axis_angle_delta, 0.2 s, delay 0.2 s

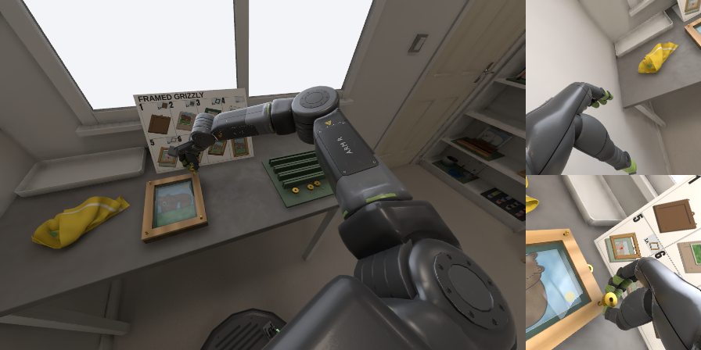R 649 -142 70, -1 0 -100, 94 33 -1, 16, tips 13 31 124, 24 62 125, 6 62 125, -10 43 56, -22 42 51. L 299 408 348, 0 0 -100, -100 0 0, 96, tips 15 12 123, 21 -106 124, 4 -106 125, -13 -107 122, -28 -104 102. Base. Head -36 41. Camera 110 -48 539, 55 -45 -71, -59 -81 6

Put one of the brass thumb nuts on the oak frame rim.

right position: 0.0 -0.1 -0.1; rotation: 0.32 -0.28 -0.91 0.2; gripper: 0.1; thumb: 0.3 1.5 -0.4; index: -0.1 -0.7 -0.1; middle: 0.0 -0.6 -0.3; ring: 0.0 -0.1 0.1; little: 0.0 0.0 0.0
left position: 0.0 0.0 0.0; rotation: 0.81 -0.59 0.06 0.1
base: 0.0 0.0 0.0
